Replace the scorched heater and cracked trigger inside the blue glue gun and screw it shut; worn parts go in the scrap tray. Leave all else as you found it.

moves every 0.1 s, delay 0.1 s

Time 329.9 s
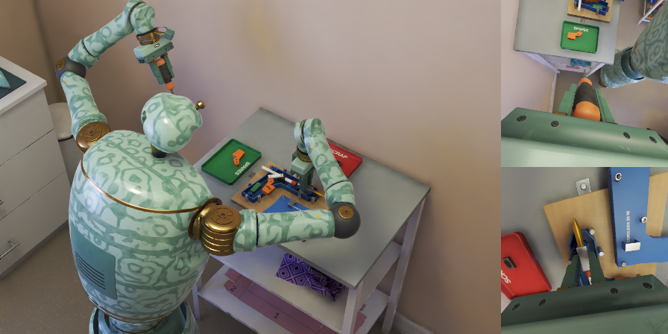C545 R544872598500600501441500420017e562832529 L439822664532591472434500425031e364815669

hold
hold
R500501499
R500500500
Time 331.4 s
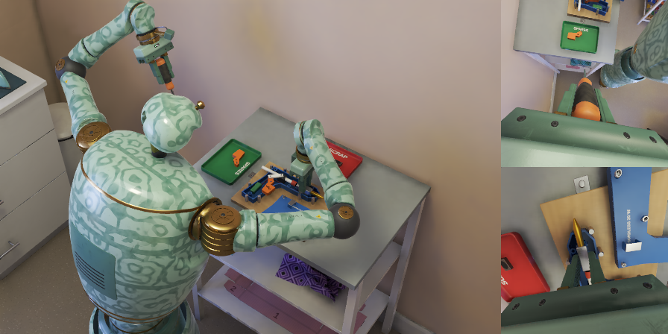C545 R544873598500600500440500420017e562833529 L439822664532591472434500425031e364815669

R500502499500500500507
hold
hold
R500496500
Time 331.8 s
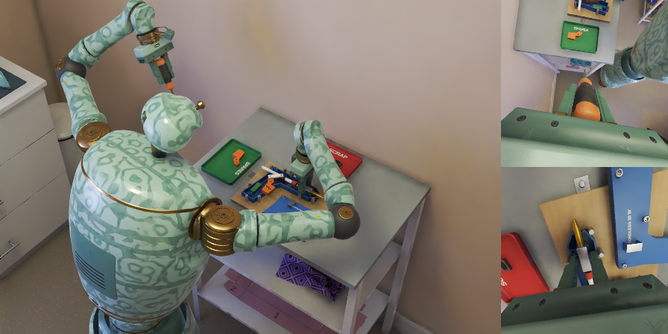C545 R544874598500600500440500420024e562833529 L439822664532591472434500425031e364815669

R500490500
R497481497
R494475490
R489475482500500499507
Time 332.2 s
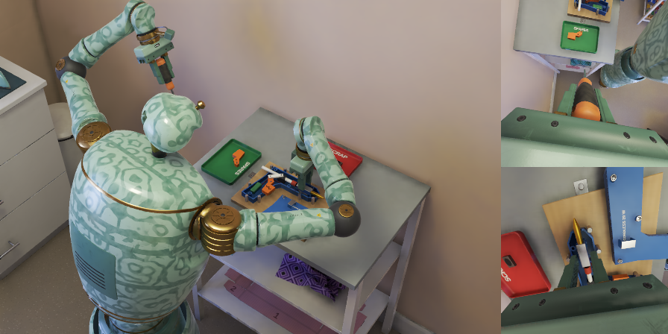C545 R543867596500600500440500420024e562829529 L439822664532591472434500425031e364815669

R483480472
R480489468500500500500
R481497470
R485504476
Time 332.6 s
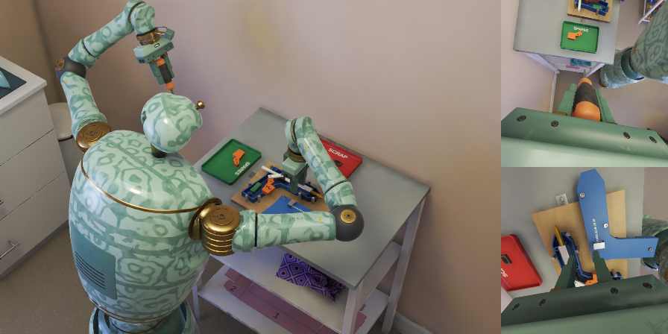C545 R536862585501600501440501420031e563828521 L439822664532591472434500425031e364815669

R489509483
R493509490
R497504495
hold
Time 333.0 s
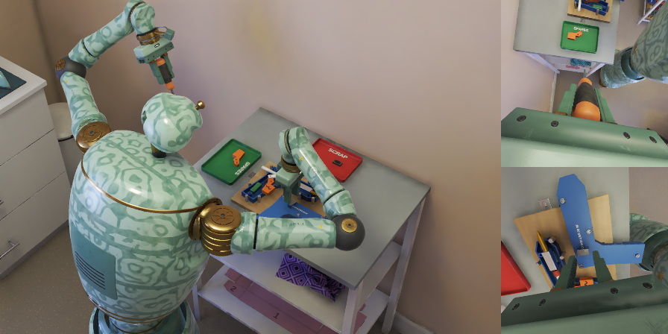C545 R533865580500600500440500420031e563830517 L439822664532591472434500425031e364815669

hold
hold
R501508501500503500500
R502516502500505500500
R502519501
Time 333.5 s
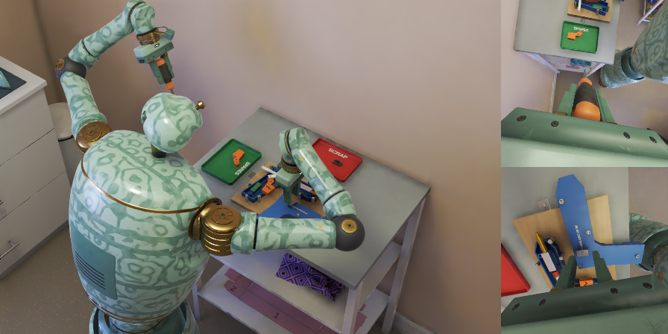C545 R533867580500600500438500421031e563832517 L439822664532591472434500425031e364815669

R501516500
R500509500
hold
hold
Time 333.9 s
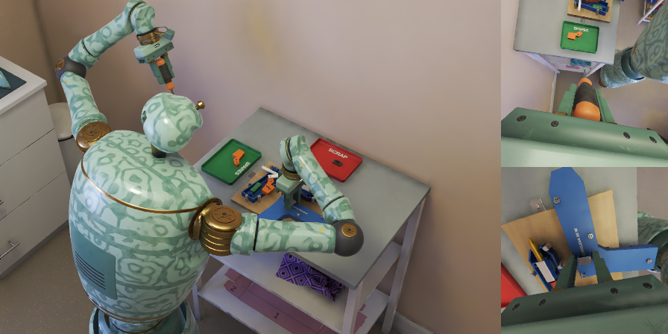C545 R533873581500600500437500422031e563834516 L439822664532591472434500425031e364815669

R499499499500500500469
hold
hold
hold
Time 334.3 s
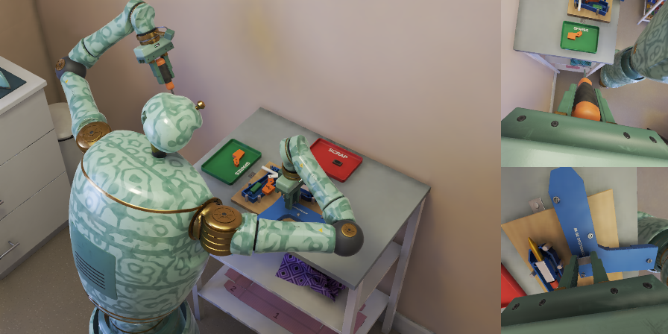C545 R533873581500600500437500422023e563834516 L439822664532591472434500425031e364815669

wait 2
R500494500
R501487501
R505478509
R511473518500498500500
R517479529500497500500
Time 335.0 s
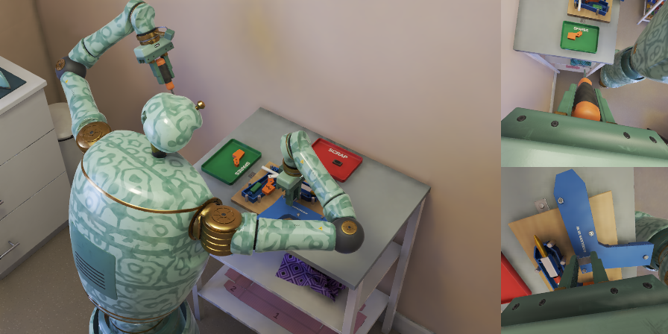C545 R535866583500600500437500422023e563829520 L439822664532591472434500425031e364815669

R521490535500497500500
R519502531
R514510523501498499500
R508512512
